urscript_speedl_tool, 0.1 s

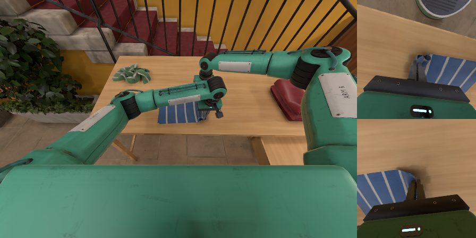R 143 550 545, -2 100 -1, 100 2 6, 4. L 148 548 378, -2 100 6, -100 -1 -5, 2. Base. Head 0 57. Camera 1416, 0 84 54, 100 0 0

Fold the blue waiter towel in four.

speedl(in_tool([-0.008, -0.008, -0.011, 0.00, 0.00, 0.00]), a=5) # right
rq_move(252) # right
speedl(in_tool([-0.004, 0.006, -0.012, 0.00, 0.00, 0.00]), a=5) # left
rq_move(248) # left
set_base([0.000, 0.000, 0.00])
set_head([0.00, 0.00])
